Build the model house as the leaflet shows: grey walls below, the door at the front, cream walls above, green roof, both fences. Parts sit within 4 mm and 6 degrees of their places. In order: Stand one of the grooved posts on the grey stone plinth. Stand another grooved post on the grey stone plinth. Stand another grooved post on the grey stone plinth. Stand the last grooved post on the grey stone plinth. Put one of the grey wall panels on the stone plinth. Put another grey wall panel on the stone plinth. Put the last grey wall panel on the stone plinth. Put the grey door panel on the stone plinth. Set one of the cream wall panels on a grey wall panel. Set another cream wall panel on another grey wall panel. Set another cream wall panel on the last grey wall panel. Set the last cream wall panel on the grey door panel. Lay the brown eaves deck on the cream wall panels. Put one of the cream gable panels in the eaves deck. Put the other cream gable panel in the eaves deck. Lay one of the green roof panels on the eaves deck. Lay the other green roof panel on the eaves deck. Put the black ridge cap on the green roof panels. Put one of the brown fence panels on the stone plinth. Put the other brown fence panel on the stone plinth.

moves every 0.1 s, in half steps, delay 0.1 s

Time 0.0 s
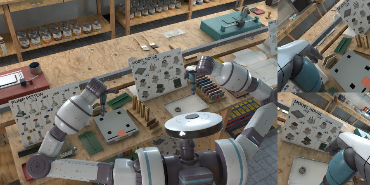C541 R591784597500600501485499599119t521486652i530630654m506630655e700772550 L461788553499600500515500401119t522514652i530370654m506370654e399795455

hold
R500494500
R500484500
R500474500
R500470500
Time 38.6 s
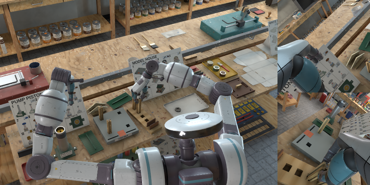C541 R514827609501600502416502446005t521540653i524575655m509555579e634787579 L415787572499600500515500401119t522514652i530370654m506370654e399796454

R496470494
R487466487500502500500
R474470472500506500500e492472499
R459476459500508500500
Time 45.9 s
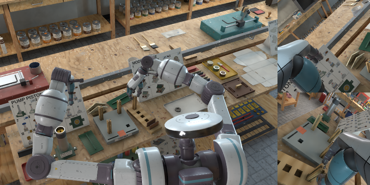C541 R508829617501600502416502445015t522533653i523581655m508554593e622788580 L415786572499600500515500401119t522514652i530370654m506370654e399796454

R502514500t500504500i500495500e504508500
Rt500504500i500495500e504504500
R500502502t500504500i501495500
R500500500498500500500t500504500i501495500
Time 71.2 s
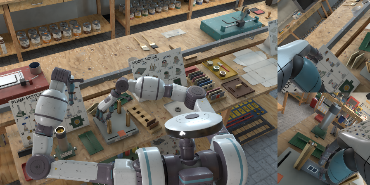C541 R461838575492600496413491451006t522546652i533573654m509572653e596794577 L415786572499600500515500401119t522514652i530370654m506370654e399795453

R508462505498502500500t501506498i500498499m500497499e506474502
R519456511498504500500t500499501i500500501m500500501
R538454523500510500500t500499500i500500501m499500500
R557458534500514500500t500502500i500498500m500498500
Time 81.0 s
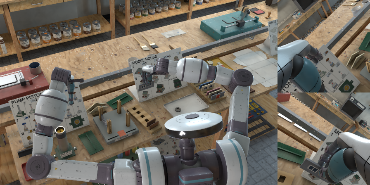C541 R522804625496599510453489588001t521547653i534568655m509569654e647755571 L416786572499600500515500401119t522514652i530370654m506370654e399796454

R404482451e416476506
R404482453e412474502
R404486451498498500500e412480500
R404490449e410486498
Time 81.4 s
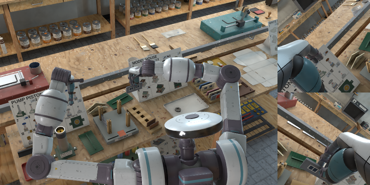C541 R501801615497599510453490588001t521547653i534568655m509569654e628750572 L415786572499600500515500401119t522514652i530370654m506370654e399796454

R404494449e410490496
R404500451e407490492
R406508452e407496490
R419520458e419504492
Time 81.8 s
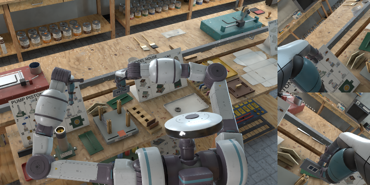C541 R481800604497600509453491588001t521547653i534568655m509569654e609748571 L415786572499600500515500401119t522514652i530370654m506370654e399796454

R433528465e433508493
R456538477
R475540488
R492532497
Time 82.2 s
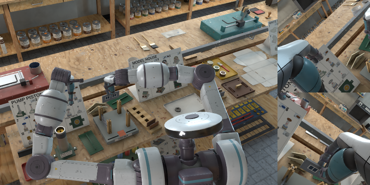C541 R468807598498600509453491588001t521547653i534568655m509569654e598751570 L415787572499600500515500401119t522514652i530370654m506370654e399796454

R498518498
R502508500
hold
hold
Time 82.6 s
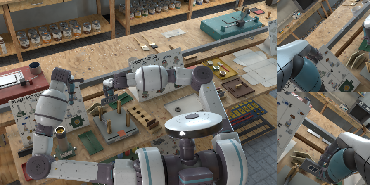C541 R468810597497600509452490587001t521547653i534568655m509569654e598753571 L416786572499600500515500401119t522514652i530370654m506370654e399796454

hold
R498500500498502498500
R498502500
R498502498498502498500
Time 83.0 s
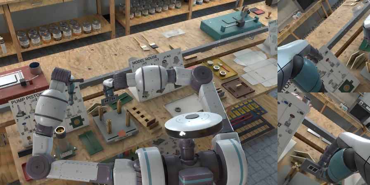C541 R467810597498600508453492588001t521547653i534568655m509569654e597753570 L415786572499600500515500401119t522514652i530370654m506370654e399796454

R500504498
R500502500500502500500
hold
hold
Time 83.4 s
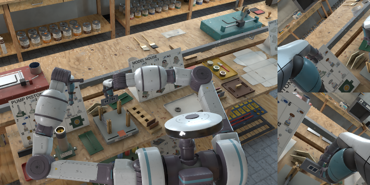C541 R467811597498600508454492589001t521547653i534568655m509569654e597753570 L415786572499600500515500401119t522514652i530370654m506370654e399796454

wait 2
R500502498
R500504498
R500508500
R500508500
R500508500
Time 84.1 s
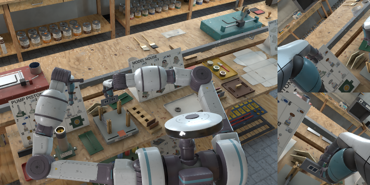C541 R467812597498600508454492589001t521547653i534568655m509569654e597754570 L415786572499600500515500401119t522514652i530370654m506370654e399796454

R500506500
R500504500
hold
hold
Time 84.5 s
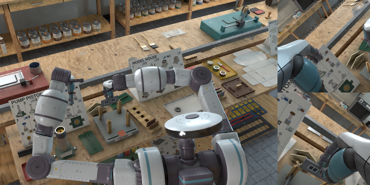C541 R467813597498600508454492589001t521547653i534568655m509569654e597754571 L415786572499600500515500401119t522514652i530370654m506370654e399796454

R500510500e500500500
R500520500e502500500
R500530500
R500536500
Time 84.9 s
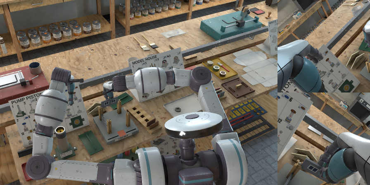C541 R467818597498600508454492589001t521547653i534568655m509569654e597755571 L415786572499600500515500401119t522514652i530370654m506370654e399796454

R500548500
R502554500
R502556502e499528508
R500556500e498524506
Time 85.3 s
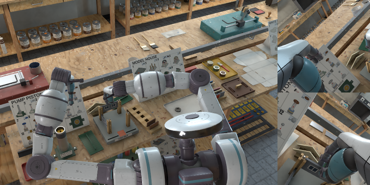C541 R468828597498600508454492589001t521547653i534568654m509569654e596761573 L415786572499600500515500401119t522514652i530370654m506370654e399796454

R500550500e496520504
R500546500
R500534500
R500526500
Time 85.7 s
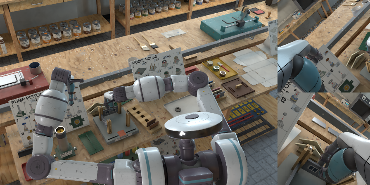C541 R468837597498600508454492589001t521547653i534568654m509569654e595765574 L415787572499600500515500401119t522514652i530370654m506370654e399796454

R500516500
R500510500
hold
hold
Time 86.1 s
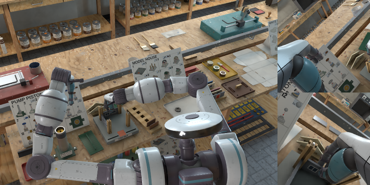C541 R468840597498600508454492588001t521547653i534568654m509569654e595767574 L415786572499600500515500401119t522514652i530370654m506370654e399796454

hold
R500502500t501507498i499496499m500497499
Rt499500500i500499500m500499500
Rt500499500i500501500m500501500
R500504500
Rt500500499i500501500m500501500
Rt500499500i500502500m500502500
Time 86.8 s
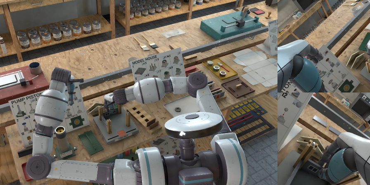C541 R468840597498600508454492589005t521545653i534570655m509570655e595767574 L415787572499600500515500401119t522514652i530370654m506370654e399796454

Rt500495500i500506500m500505500
Rt500495500m500505500
Ri500503500m500503500
R500498500t500502500i500497500m500498500
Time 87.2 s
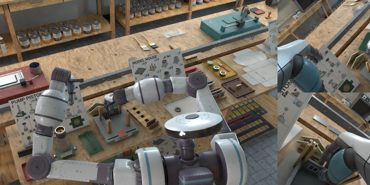C541 R468840597498600508454492589014t521541653i534575655m509575655e595767574 L415786572499600500515500401119t522514652i530370654m506370654e399796454

R500492500
R500486500
R500478500i500499500
R502468500e504478496
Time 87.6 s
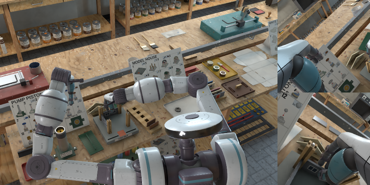C541 R468837597498600508454492589008t521543653i534572655m509572654e595766574 L415786572499600500515500401119t522514652i530370654m506370654e399796454

R504456502e510472495
R508444503e516468495
R519432509e524462494
R533424518e540458495
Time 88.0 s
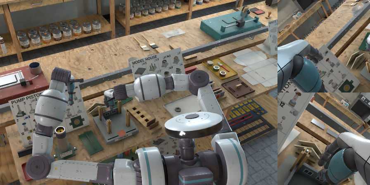C541 R469828598498600508454492588008t521544653i534572655m509572654e598759573 L415787572499600500515500401119t522514652i530370654m506370654e399796454

R556422530
R575434537500498500500
R589450546e590480504
R598472549500500500500e596490503
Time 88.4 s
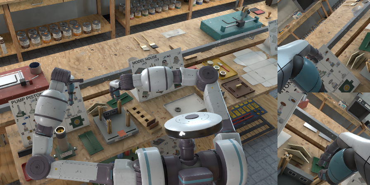C541 R482813604498600509453491588008t521544653i534572655m509572654e614753573 L415786572499600500515500401119t522514652i530370654m506370654e399796454

R600486551e598502503
R600498553500500500500e598510501
R600504553e596512497
R602510553500500500500e594518495
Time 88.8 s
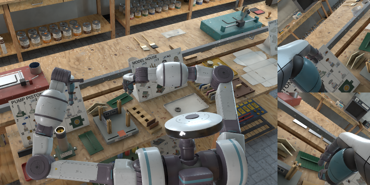C541 R503811615497600509454491588008t521544653i534572655m509572654e635754573 L415787572499600500515500401119t522514652i530370654m506370654e399796454

R600514553e592518492
R600516553e586522490
R598518555500502500500e583520486
R596516557502502502500e581524484
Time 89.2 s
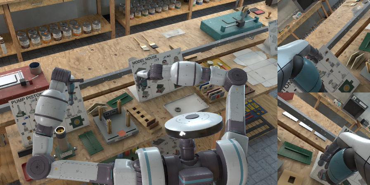C541 R524814626497600509454491588008t521544653i534572655m509572654e653759571 L415786572499600500515500401119t522514652i530370654m506370654e399796454

R596516557e575524483
R596516559e571524481
R596516561e567522479
R594516562500500500500e563526480
